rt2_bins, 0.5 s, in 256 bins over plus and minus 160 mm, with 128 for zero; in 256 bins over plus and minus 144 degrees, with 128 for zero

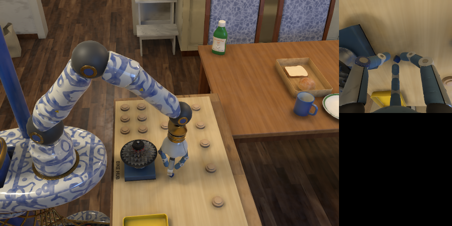R 462 -45 48, -9 -1 -100, 69 -72 -6, 25, tips 0 -21 147, 17 10 147, -17 10 147. Base. Camera 353 -826 995, 9 75 -66, 99 -11 1

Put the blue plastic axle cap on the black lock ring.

0 125 123 126 132 128 126 207 128 128 128 128 128 128 128 128 128 128 128 128
